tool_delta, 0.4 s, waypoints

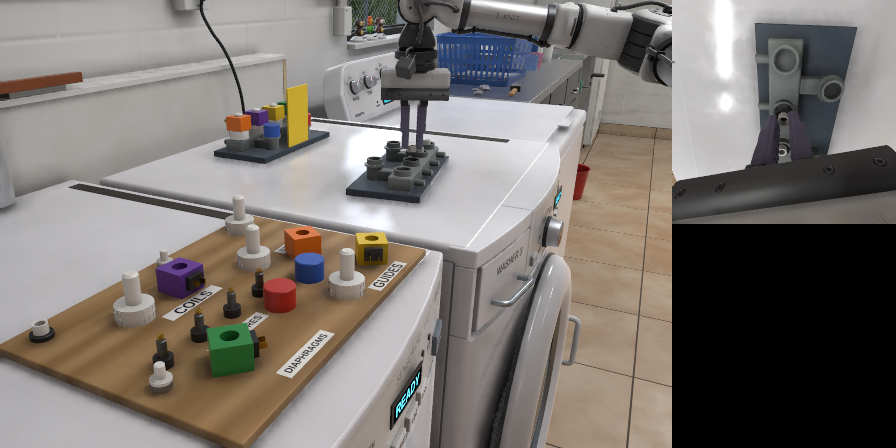R 132 239 1011, 1 100 0, -100 1 8, 13. Base. Camera 317, 0 36 93, 100 0 0

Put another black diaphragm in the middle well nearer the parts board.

R501499511500500500496 B500500500
